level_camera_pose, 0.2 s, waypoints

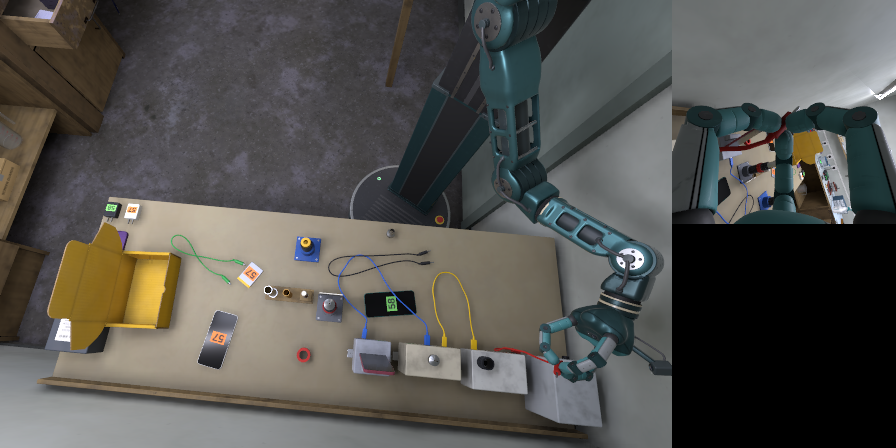R 403 639 -72, -78 9 -61, -56 -52 64, 8, tips 0 -12 136, 10 6 136, -12 7 136. Base. Camera 1072, 1 95 30, 100 -1 0
R601660232422509439444448564008t500500500i500500500m500500500 B500500500

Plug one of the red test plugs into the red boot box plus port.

R602660237423509437443448563000t500505497i499499501m507493493
